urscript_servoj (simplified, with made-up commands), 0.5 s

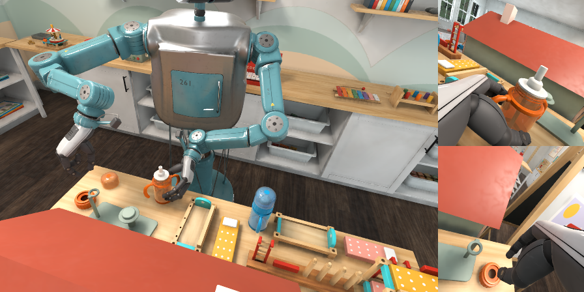R joints 77 53 -75 115 -139 97 -80, 522 -283 929, 3 7 -100, 74 -67 -2, 11, tips 15 29 124, 15 65 126, 7 44 74. L joints 60 16 -106 100 153 75 -3, 484 -64 830, 50 -76 -41, -84 -55 0, 53, tips 16 -11 124, 21 -78 125, 4 -79 125. Torso joints 282. Base. Camera 991 106 1440, -78 0 -63, -5 100 7
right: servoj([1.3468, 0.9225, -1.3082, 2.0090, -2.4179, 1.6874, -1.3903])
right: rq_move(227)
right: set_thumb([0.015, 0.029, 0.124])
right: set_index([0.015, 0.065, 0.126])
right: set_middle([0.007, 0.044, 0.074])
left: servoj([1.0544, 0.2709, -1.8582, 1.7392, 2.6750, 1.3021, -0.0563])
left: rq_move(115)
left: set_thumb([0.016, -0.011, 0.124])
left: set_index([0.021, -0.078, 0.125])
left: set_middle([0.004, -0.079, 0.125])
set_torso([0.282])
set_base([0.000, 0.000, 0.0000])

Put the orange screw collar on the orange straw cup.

right: servoj([1.2910, 0.9019, -1.3652, 1.8929, -2.4941, 1.6631, -1.3677])
right: set_index([0.015, 0.065, 0.125])
left: rq_move(155)
left: set_thumb([0.018, -0.042, 0.118])
left: set_index([0.020, -0.059, 0.122])
left: set_middle([0.004, -0.067, 0.122])
